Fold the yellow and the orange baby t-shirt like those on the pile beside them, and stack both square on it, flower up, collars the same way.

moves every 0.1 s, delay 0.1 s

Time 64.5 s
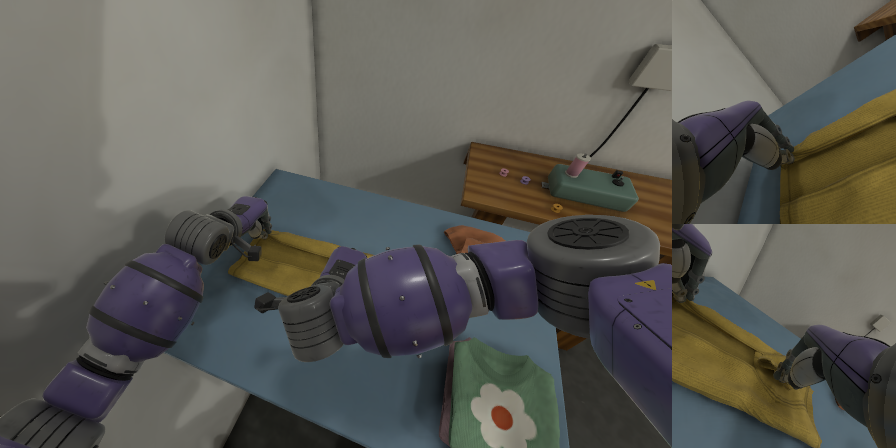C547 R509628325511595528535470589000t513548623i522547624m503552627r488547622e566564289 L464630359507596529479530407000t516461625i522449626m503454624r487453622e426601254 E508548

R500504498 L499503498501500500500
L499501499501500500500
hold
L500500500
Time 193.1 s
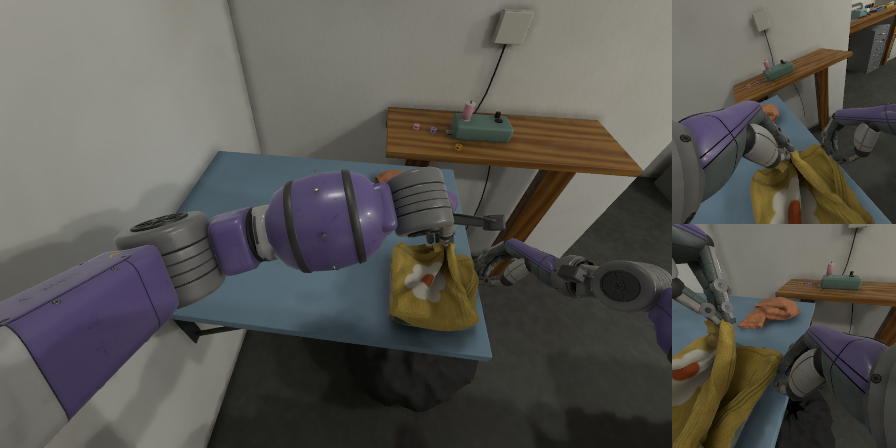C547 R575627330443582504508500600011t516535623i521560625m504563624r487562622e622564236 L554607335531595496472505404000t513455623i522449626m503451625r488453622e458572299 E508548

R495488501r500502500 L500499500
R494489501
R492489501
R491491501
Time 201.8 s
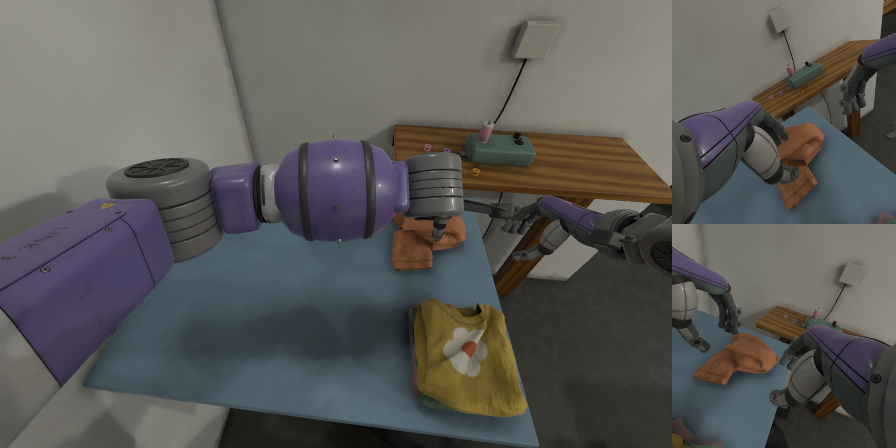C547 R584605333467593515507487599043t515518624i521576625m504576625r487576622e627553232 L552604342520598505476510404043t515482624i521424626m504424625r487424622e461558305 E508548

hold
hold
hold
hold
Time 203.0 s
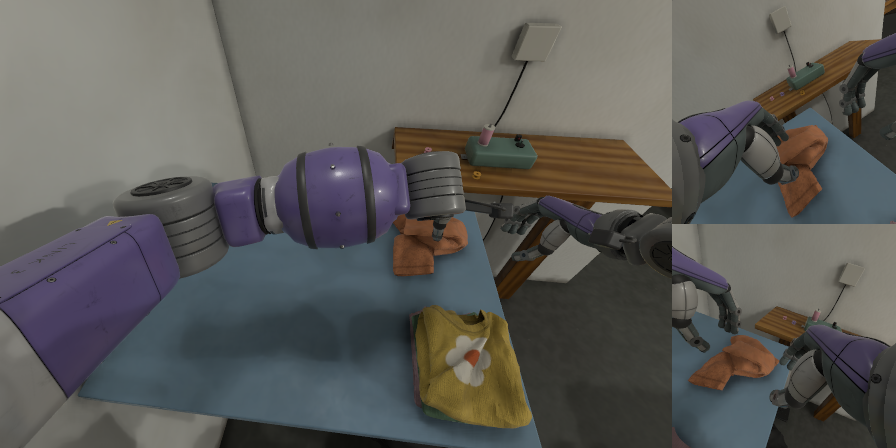C547 R584605333467593515507486599043t515518624i521576625m504576625r487576622e627553233 L552603342520598506476510404043t515482624i521424626m504424625r487424622e462566302 E508548

Le510533480
Le512530480
Le514529479
Le510518485
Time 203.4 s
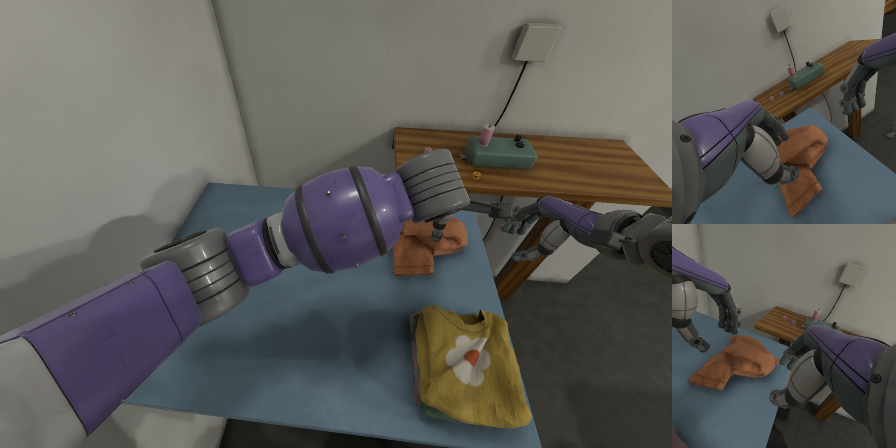C547 R584605333467593515507486599043t515518624i521576625m504576625r487576622e627553233 L552603342520598505475510404043t515482624i521424626m504424625r487424622e466579294 E508548

hold
hold
hold
hold
R499500501 L495500502
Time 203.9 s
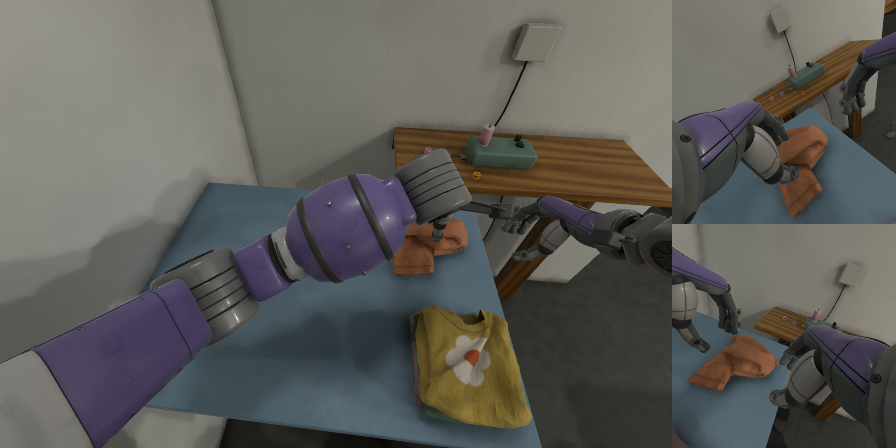C547 R584605333467593515507486599043t515518624i521576625m504576625r487576622e627553233 L552604343520598506476511404043t515482624i521424626m504424625r487424622e467581292 E508548

R497500503501500499500 L490500504501500500500
R495501505 L487500506502500500500
R494501505501500499500 L485501507502500499500
R494501506501500499500 L483501509502500499500
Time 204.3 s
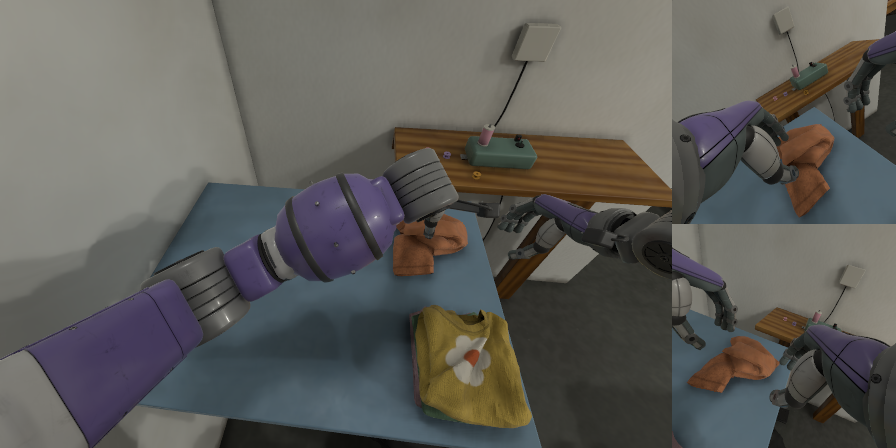C547 R582605335468593517507485599043t515518624i521576625m504576625r487576622e626554234 L547604345520598508476513404043t515482624i521424626m504424625r487424622e463582292 E508548

R494501506501500498500 L482501509502501499500
R494501507501501498500 L480501510503501500500
R493501508502501498500 L478502512503500500500
R492501508 L478502513503500499500
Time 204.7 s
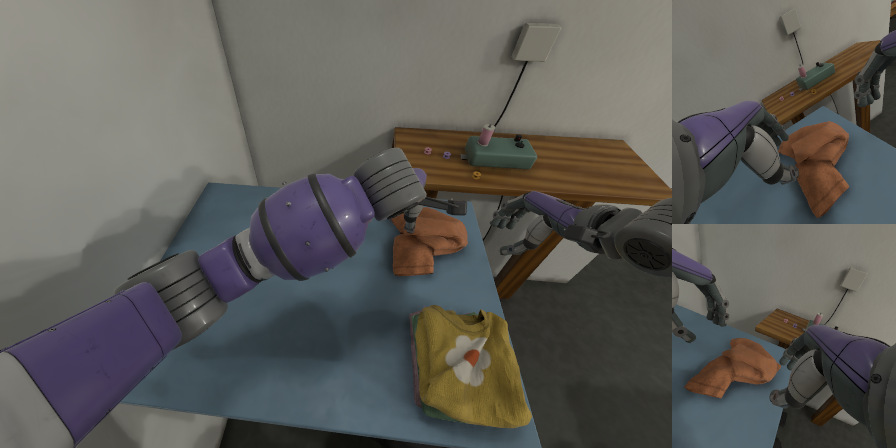C547 R580606338470594519508483598043t515518624i521576625m504576625r487576622e624557237 L539604349521597511475517405043t515482624i521424626m504424625r487424622e455583292 E508548

R491502508501500499500 L478502513503500499500
R492501508502500498500 L478503514503501499500
R492501508502500498500 L478503515503501499500
R492501508502500498500 L479504515503501498500
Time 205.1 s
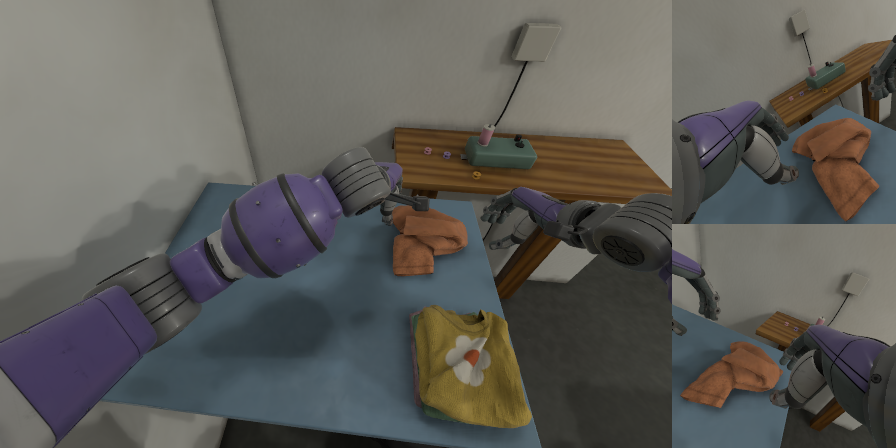C547 R576606341472594521507481598043t515518624i521576625m504576625r487576622e622560240 L530605355522596515474521406043t515482624i521424626m504424625r487424622e447583291 E508548

R491502508502500498500 L479505515503501498500e480498498
R492502508 L480507515503502498500
R492501508501500498500 L481508515503502498500
R493501507501500498500 L484508514502502498500
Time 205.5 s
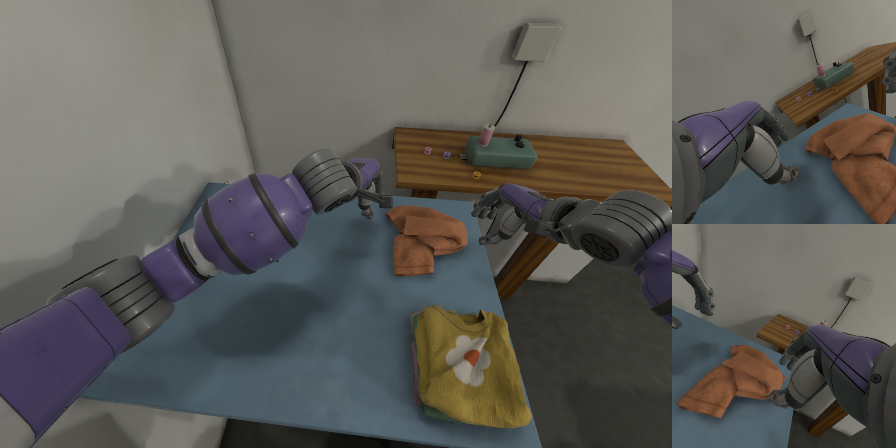C547 R573607345475594523507478597043t515518624i521576625m504576625r487576622e620563244 L521608361525595519473526407043t515482624i521424626m504424625r487424622e440582290 E508548

R493501506501500498500 L485508513502502498500
R494501506501501499500 L487508512502501499500
R495501505501501499500 L488508511502501499500
R496501504501500499500 L490507510502501499500
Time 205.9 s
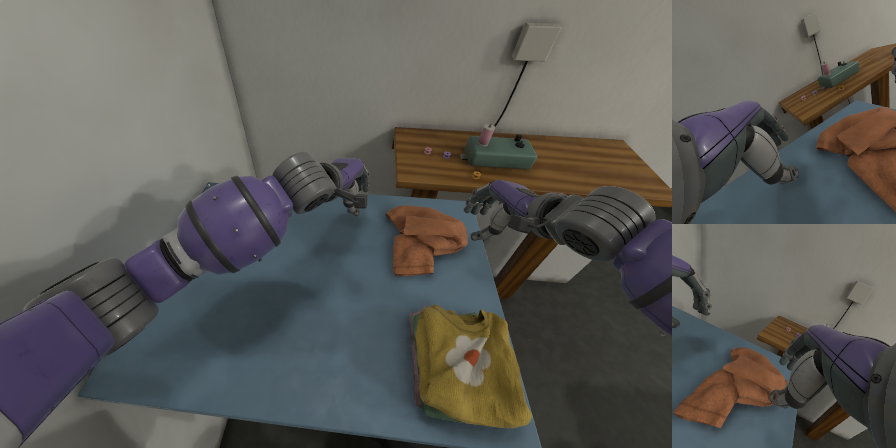C547 R570607347477594524507477597043t515518624i521576625m504576625r487576622e618565246 L516611367528594521471529409043t515482624i521424626m504424625r487424622e436582289 E508548

R496501503501500499500 L491506508502501499500
L495504505
R499500501 L498501502
hold
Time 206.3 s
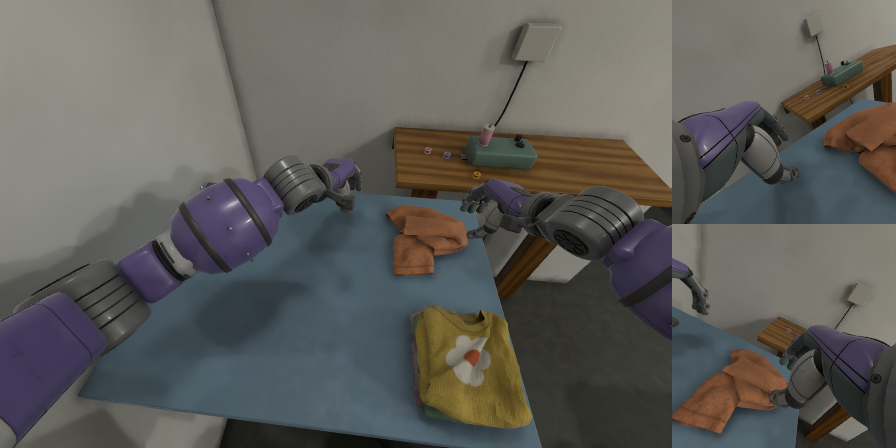C547 R569608348478594525507476597043t515518624i521576625m504576625r487576622e617566247 L513613369529593522471531409043t515482624i521424626m504424625r487424622e435582288 E508548

hold
R495502500502500499500t500502500i500498500m500498500r500498500
R490503500503501498500t501505500
R486504501504503496500t500502500
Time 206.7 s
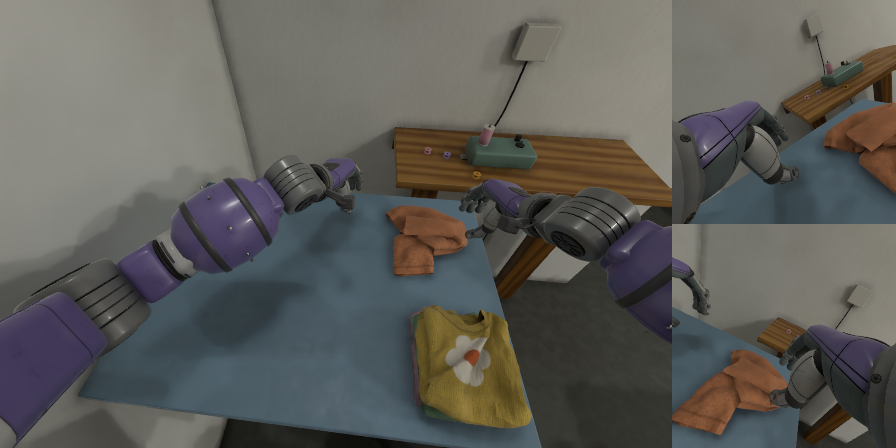C547 R568608348479594527507474596039t515520624i521574625m504574625r487575622e616568247 L513612369529593522471531409043t515482624i521424626m504424625r487424622e434582288 E508548

R484505502505504496500t501506500i500497500m500498500
R482507502507503495500t500499500i501500500m499500500
R480508501507503495500i500501500m500501500
R479509502508504494500i500501500m500501500
